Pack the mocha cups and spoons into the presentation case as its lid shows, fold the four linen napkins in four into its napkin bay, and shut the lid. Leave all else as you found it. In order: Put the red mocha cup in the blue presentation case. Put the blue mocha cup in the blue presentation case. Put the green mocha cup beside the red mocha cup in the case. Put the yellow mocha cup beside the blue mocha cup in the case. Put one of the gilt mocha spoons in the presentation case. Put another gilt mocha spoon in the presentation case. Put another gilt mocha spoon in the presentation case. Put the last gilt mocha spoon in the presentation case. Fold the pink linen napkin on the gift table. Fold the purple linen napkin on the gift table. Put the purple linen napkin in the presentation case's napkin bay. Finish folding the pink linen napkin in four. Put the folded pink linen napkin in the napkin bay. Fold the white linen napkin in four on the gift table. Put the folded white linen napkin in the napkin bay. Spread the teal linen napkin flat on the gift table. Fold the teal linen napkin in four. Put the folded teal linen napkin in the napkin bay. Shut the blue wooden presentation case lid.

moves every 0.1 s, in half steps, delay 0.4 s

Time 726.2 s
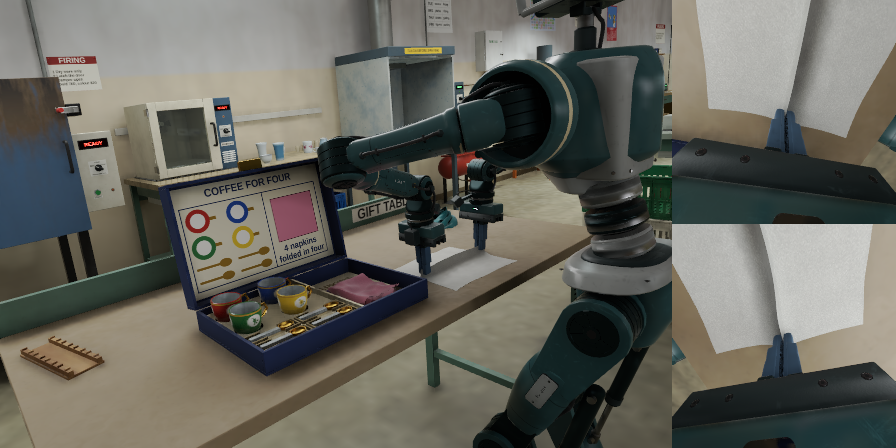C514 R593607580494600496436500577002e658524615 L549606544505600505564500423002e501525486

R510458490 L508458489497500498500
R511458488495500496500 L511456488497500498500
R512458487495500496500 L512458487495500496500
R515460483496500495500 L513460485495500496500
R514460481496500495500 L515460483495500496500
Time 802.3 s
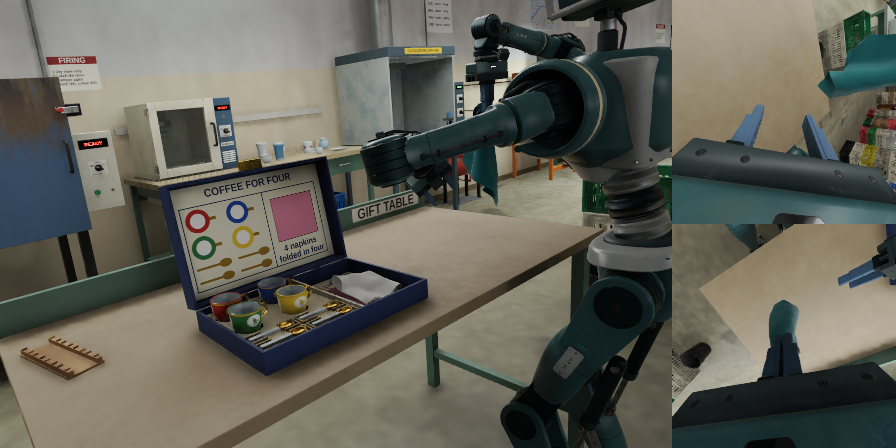C514 R606515603500600500410500457002e672478633 L570566579549566557580441500055e522525475

L518502513527524515500
L518502513525524516500
L518502513525522516500
L518502513527522515500
L518502513527522515500
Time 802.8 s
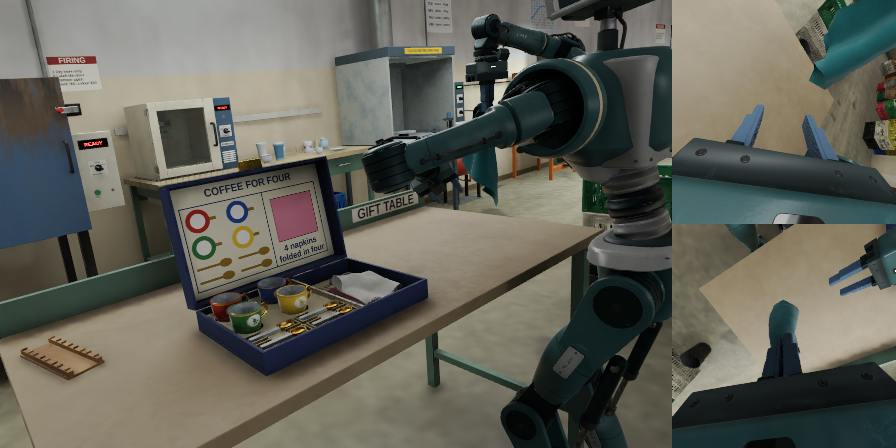C514 R606515603500600500410500457002e672478633 L575566583554559561584455469055e523528478

L519502511525524513500
L520502513525524513500
L519504511525522513500
L516502512525520513500
L511500508517516510500
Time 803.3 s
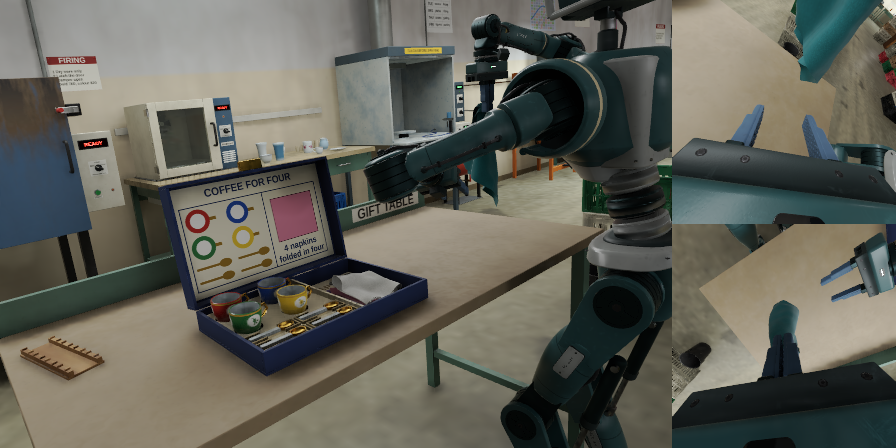C514 R606515603500600500410500457002e672478633 L580567586559552562579477444055e524533480

L506502505511510506500
L505500504506504502500
hold
hold
hold
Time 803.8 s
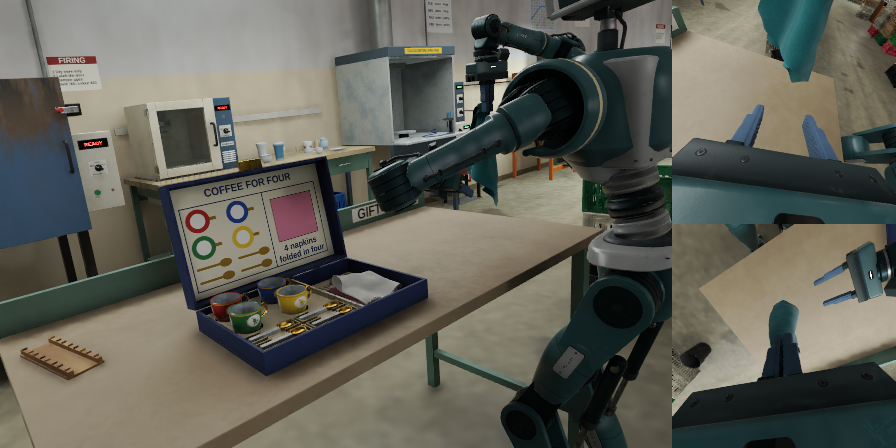C514 R606515603500600500410500457002e672478633 L584567589565546561569498428055e525538484

R500500500500502500500 L501502498
R500500500500508500500 L506504499501500498500
R500500500500514500500 L513508500502502497500
R500500500500520500500 L516510502505502496500
R500500500500524500500 L517512500505500496500
R500500500500526500500 L519512501504498495500
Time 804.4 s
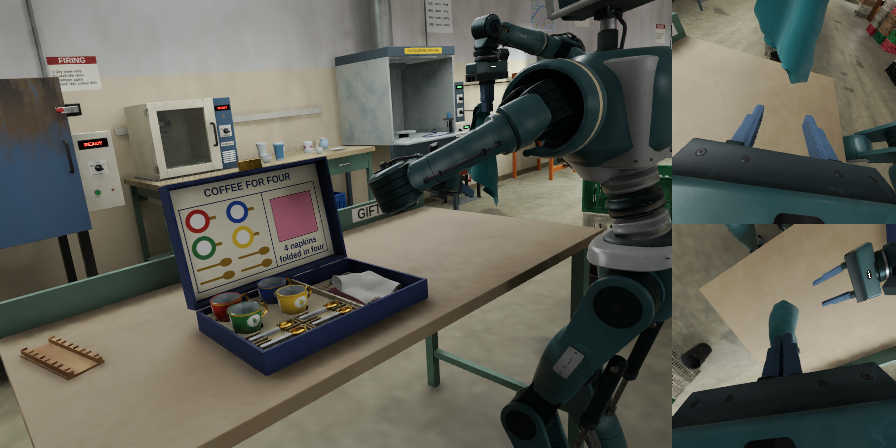C514 R606515603500600500409500458002e672478633 L585567589565545561569500427055e526539484

R500498500500526500500 L520512500504500495500
R500498500500526500500 L519510501506500495500
R500500500499526502500 L519512501506500495500
R500500500499526502500 L519512501505500494500
R500500500500526500500 L519512501504500495500
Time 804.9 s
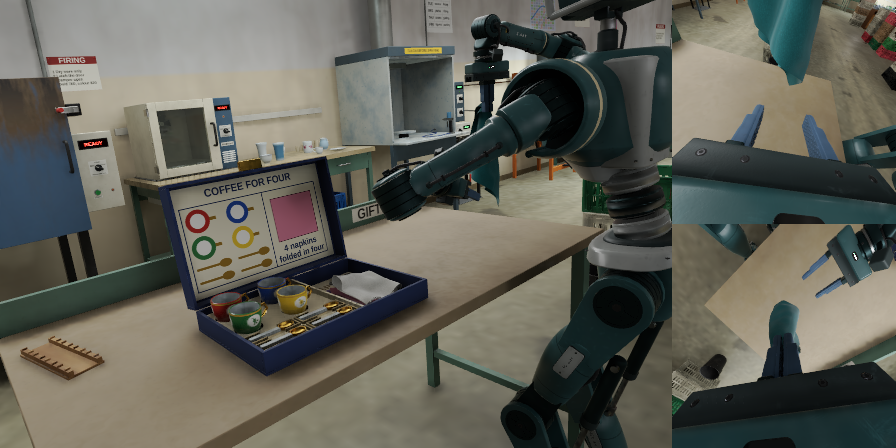C514 R606515603500600500403500477002e672477633 L589570589567540563568500427055e527543484

R500500500500526500500 L519512501505500496500
R500500500500524500500 L520512500506500495500
R500500500500524500500e504490495 L520512500505500494500
R500500500500526500500 L519512501504500495500
R500500500500526500500 L519512501504500495500
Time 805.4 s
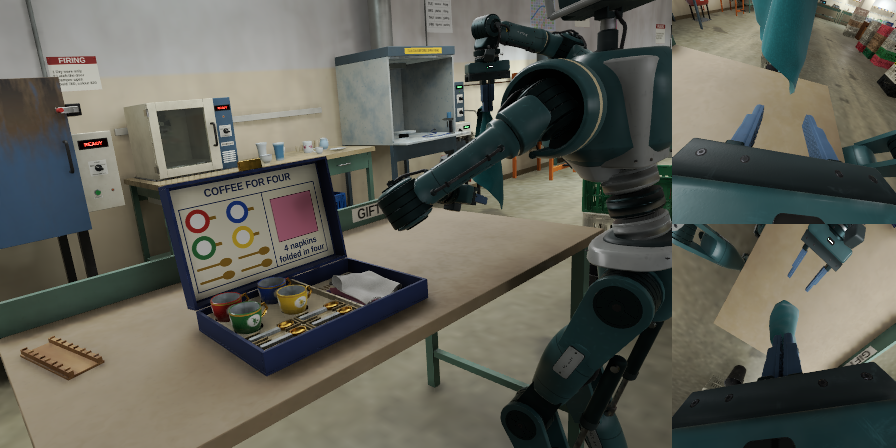C514 R606515603500600500400500500002e673476633 L594573590569534564568500427055e530548484

R500500500500526500500 L519514501506500495500
R500500500500526500500 L520514500506500495500
R500500500500524500500 L519512501504500495500
R500500500500522500500 L517510500504500495500
R500500500500518500500 L513508500
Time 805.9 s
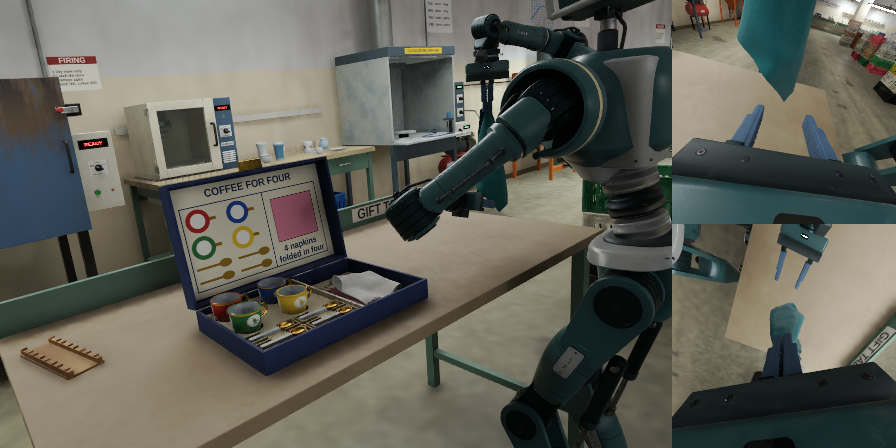C514 R606515603500600500403500523002e674474632 L599576590570528566568500427055e533553484

R500500500500512500500 L507506500501500498500
L504502501
hold
hold
hold
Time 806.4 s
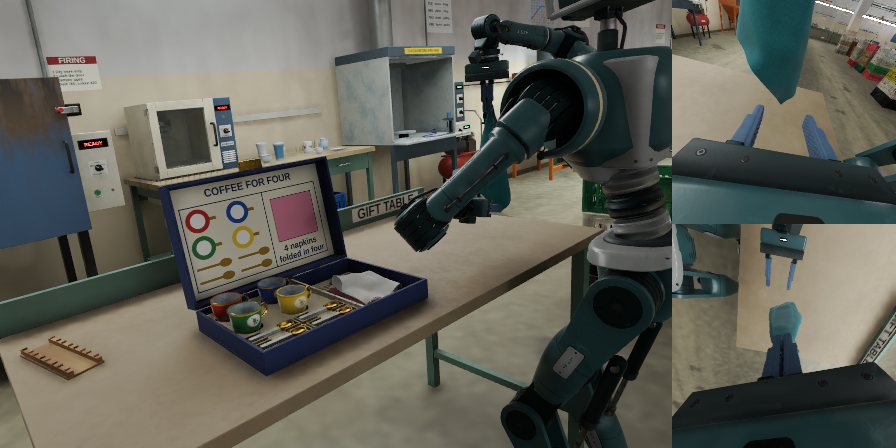C514 R606515603500600500409500542002e674473631 L603579590571523567568500427055e537559484

hold
hold
hold
hold
hold
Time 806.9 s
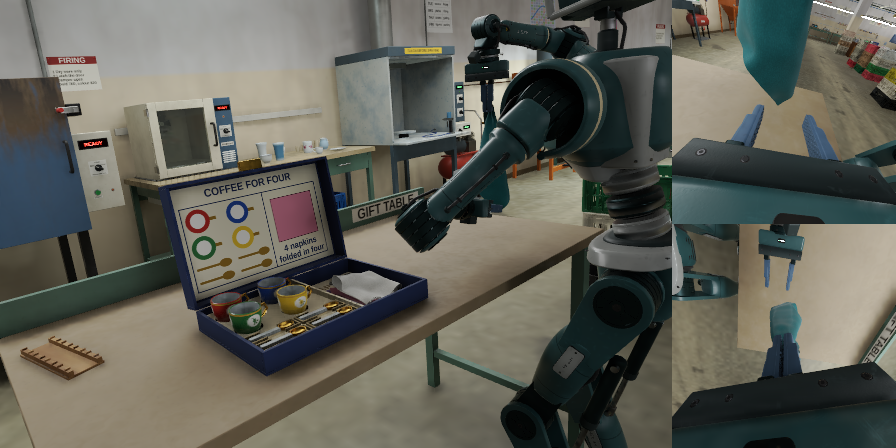C514 R606515603500600500410500543002e674473631 L604579590571523567568500427055e537559484

hold
hold
hold
hold
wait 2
L502502504501500498503
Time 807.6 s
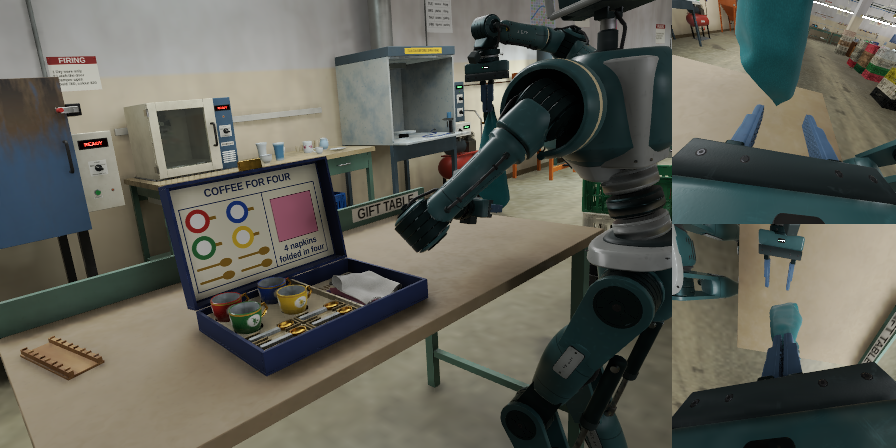C514 R606515603500600500410500543002e674473631 L604579590571523567568500427055e537559484

L503504510
L507506518
L509508524
L514510528
L517510527
L521510525
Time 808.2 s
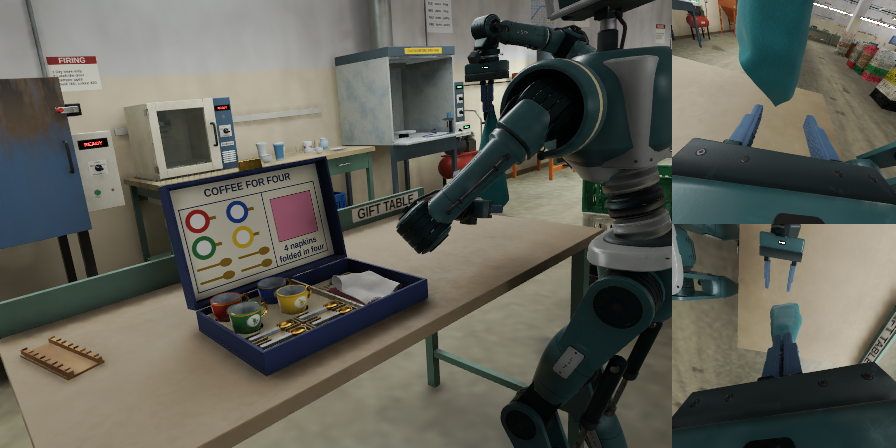C514 R606515603500600500410500543002e674473631 L604580592571522567568500427058e538560485

L525508523
L525506523
L525506523e502498534
L523506522e503496532
L522506521e507500528
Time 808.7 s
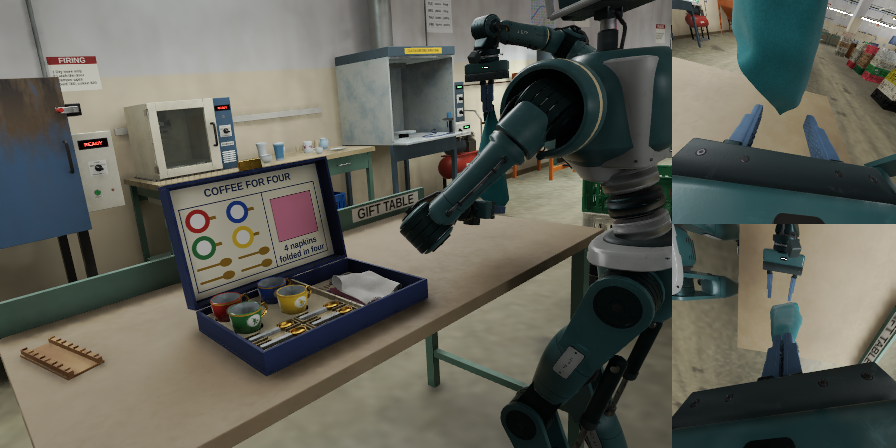C514 R606515603500600500410500543002e674473631 L609582599571522567568500427058e541562492

L515504516e507502520
R500500500 L510504510e505502514
Le502500507
L502500501
hold
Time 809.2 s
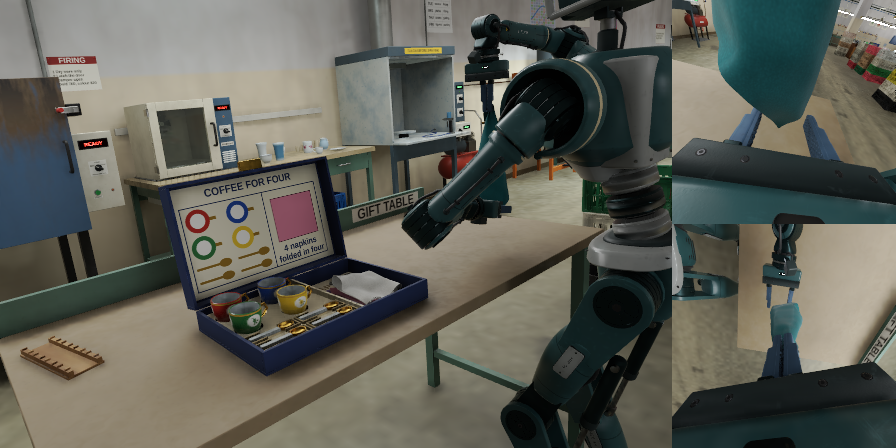C514 R606515603500600500410500543002e674473631 L615584604571522567568500427058e543563500

L500500500
L500500500500500500472
hold
hold
hold
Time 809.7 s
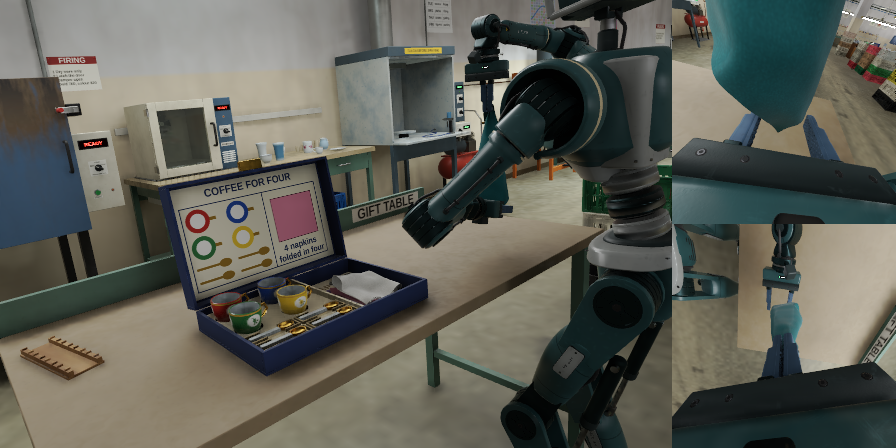C514 R606515603500600500410500543002e674473631 L616584605571522567568500427058e543563502

hold
hold
L500500500499500502490
L500500500499500502490
L500500500500500500490
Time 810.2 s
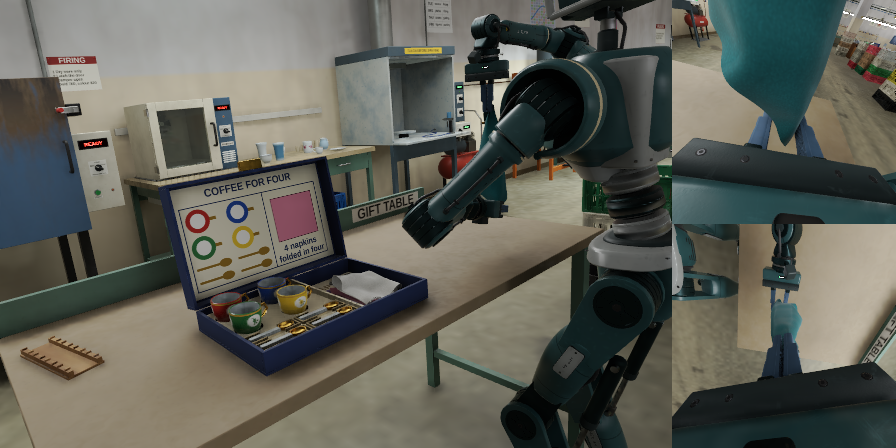C514 R606515603500600500410500543002e674473631 L616584605571522567568500427030e543563502

L500502500500500500490
L500502500500500500491
L500500500500500500495
hold
hold
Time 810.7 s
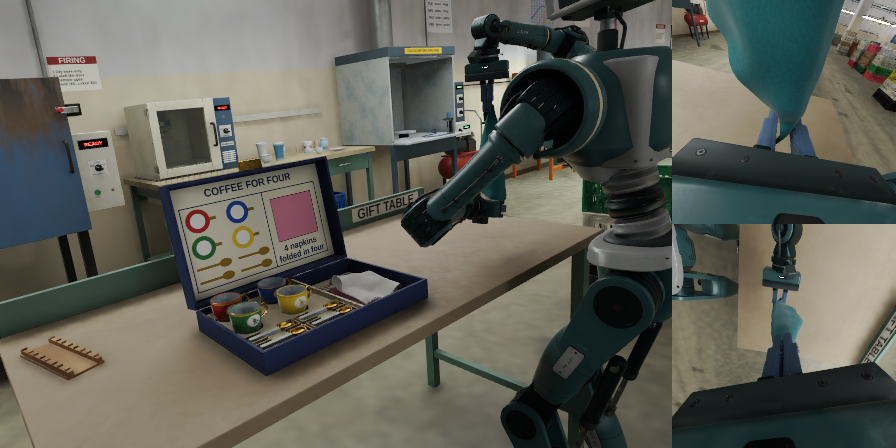C514 R606515603500600500410500543002e674473631 L616584605571522567568500427013e543562502

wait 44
R504502501500502500500 L492498494498500503500
R510506503500504500500 L485498487494500508500
R518512506498506499500 L472494474488500513500
R526518509498508499500 L462492464483500517500e444424496
R530522513498508499500 L454490458480500520500e447420488
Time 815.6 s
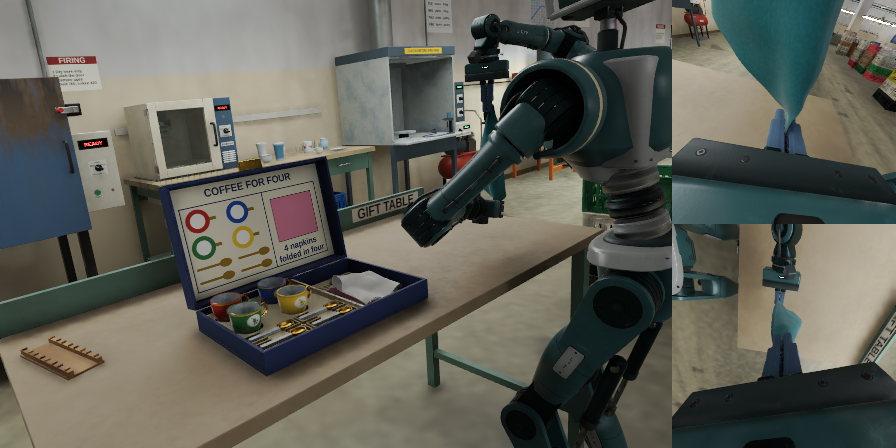C514 R606515603500600500410500543002e674473631 L616584605571522567568500427002e543562502

R532522511497510498500 L452490454479500522500e457428481
R532522511497510498500 L453488453478500523500e465438477
R530524507500510497500 L453488453478500523500e472446474
R526528505500510497500 L458488452478500523500
R523532499497508498500e523508502 L462486450478500523500
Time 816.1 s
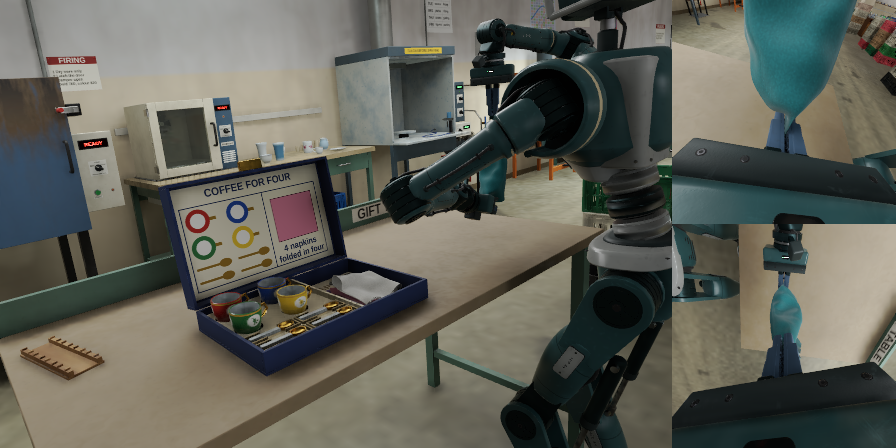C514 R611518605501600499412501548002e680476633 L608582598567539563568500427002e531547501

R520536497497510498500e520508503 L466484448478500523500
R519536494500510497500e516512505 L468482446476500522500
R519538491500510497500 L469482445476500522500
R516540492498510499500 L469482445477500525500
R514542491498510499500 L470480446477500525500
